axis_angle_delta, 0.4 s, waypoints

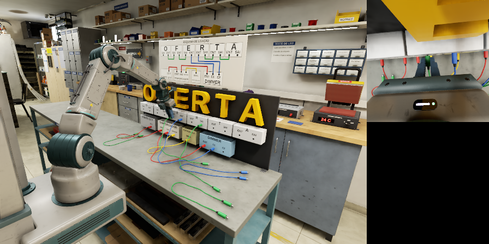R 694 152 1030, 42 -1 -91, -3 -100 0, 12. Base. Camera -177 -680 1363, 73 61 -29, 65 -76 2

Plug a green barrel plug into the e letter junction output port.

position: 0.2 0.1 -0.1; rotation: 0.06 -1.00 0.05 0.9; gripper: 0.0
